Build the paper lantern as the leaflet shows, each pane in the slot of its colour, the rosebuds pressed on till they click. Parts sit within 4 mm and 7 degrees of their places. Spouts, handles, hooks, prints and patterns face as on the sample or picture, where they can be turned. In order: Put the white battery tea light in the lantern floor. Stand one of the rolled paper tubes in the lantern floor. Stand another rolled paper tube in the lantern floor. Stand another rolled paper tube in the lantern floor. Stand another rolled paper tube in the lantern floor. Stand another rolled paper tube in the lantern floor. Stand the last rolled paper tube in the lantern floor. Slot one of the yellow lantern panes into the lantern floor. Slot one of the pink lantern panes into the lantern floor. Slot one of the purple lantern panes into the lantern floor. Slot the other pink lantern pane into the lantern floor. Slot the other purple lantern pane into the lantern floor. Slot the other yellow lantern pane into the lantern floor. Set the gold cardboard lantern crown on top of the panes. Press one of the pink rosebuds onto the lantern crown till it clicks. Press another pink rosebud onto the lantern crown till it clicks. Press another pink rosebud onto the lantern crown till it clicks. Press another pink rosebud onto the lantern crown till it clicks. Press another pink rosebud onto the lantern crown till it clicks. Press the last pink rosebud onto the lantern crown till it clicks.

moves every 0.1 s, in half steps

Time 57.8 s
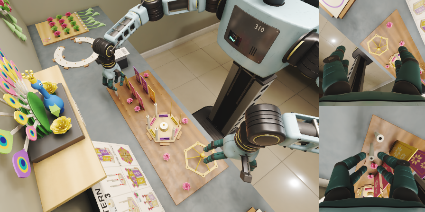C556 R450668398500600500558500581023t518480631i519520631m481520631r481481631e498602457 L558634293500600500402500517112t519566631i519434631m481434631r481566631e635585287

hold
R502500500t500505500i500494500m500495500r500505500
R504502499
R504504499t500505500i500494500m500495500r500505500
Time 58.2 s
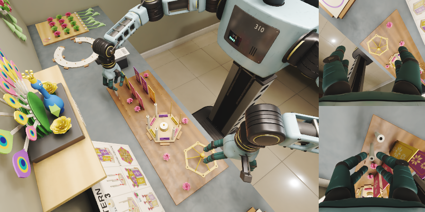C556 R450668397500600500558500582016t518483631i519516632m481517631r481484631e498602456 L558634293500600500402500517112t519566631i519434631m481434631r481566631e635585287

Rt500505500i500494500m500495500r500505500
R502500502t500505500m500495500r500505500
Rt500503499i500495498m500497499r500504499
Rt500505498i500491496m500493497r500507497
